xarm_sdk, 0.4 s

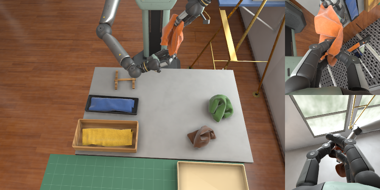R 623 103 1032, -17 90 41, -98 -19 -1, 0, tips 0 -3 145, 23 -7 143, 0 13 148, -23 -4 143. L 570 113 1196, -1 -61 -79, 67 -60 44, 0, tips 0 6 145, 23 7 143, 0 -11 150, -23 8 143. Base. Camera 1421 11 1870, -54 -6 -84, -5 100 -4
right.set_servo_cartesian([623.1, 102.8, 1031.6, -0.7, 65.7, 100.1])
right.set_gripper_position(0)
right.move_thumb(0.0, -2.5, 144.7)
right.move_index(23.0, -6.6, 143.2)
right.move_middle(0.0, 12.6, 148.5)
right.move_ring(-23.0, -4.0, 143.0)
left.set_servo_cartesian([570.4, 113.0, 1195.8, 150.9, 24.6, 35.4])
left.set_gripper_position(0)
left.move_thumb(0.0, 5.7, 144.7)
left.move_index(23.0, 7.4, 142.8)
left.move_middle(0.0, -11.2, 150.1)
left.move_ring(-23.0, 7.7, 143.2)
base.move(0.0, 0.0, 0.0)

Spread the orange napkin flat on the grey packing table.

right.set_servo_cartesian([624.4, 103.4, 1031.6, -0.7, 65.7, 100.1])
right.move_thumb(0.0, 12.6, 136.0)
right.move_index(23.0, -7.6, 142.7)
right.move_middle(0.0, -3.0, 142.7)
right.move_ring(-23.0, -4.6, 142.6)
left.set_servo_cartesian([570.5, 113.1, 1195.9, 150.9, 24.6, 35.4])
left.move_thumb(0.0, -9.0, 136.9)
left.move_index(23.0, 8.0, 142.7)
left.move_middle(0.0, 8.3, 142.4)
left.move_ring(-23.0, 8.3, 142.9)
base.move(0.2, -0.1, 0.0)
